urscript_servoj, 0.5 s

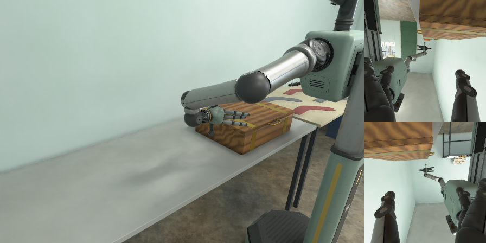R joints -37 79 15 95 -74 72 -96, 315 -352 261, 0 99 -13, -100 0 -1, 126, tips 0 -76 145, 23 102 129, 0 74 147, -23 102 129. L joints -40 80 18 95 -75 72 -96, 313 357 263, 0 -99 -13, 100 0 0, 126, tips 0 76 145, 23 -103 129, 0 -74 147, -23 -102 130. Torso joints 804. Base. Camera -362 1212 684, 70 -59 -41, -64 -77 2
servoj([-0.6422, 1.3845, 0.2620, 1.6617, -1.2866, 1.2546, -1.6764]) # right
rq_move(0) # right
set_thumb([0.000, -0.076, 0.145]) # right
set_index([0.023, 0.102, 0.129]) # right
set_middle([0.000, 0.074, 0.147]) # right
set_ring([-0.023, 0.102, 0.129]) # right
servoj([-0.6925, 1.3889, 0.3103, 1.6578, -1.3031, 1.2632, -1.6838]) # left
rq_move(0) # left
set_thumb([0.000, 0.076, 0.145]) # left
set_index([0.023, -0.103, 0.129]) # left
set_middle([0.000, -0.074, 0.147]) # left
set_ring([-0.023, -0.102, 0.130]) # left
set_torso([0.804])
set_base([0.000, 0.000, 0.0000])

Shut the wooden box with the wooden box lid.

halt
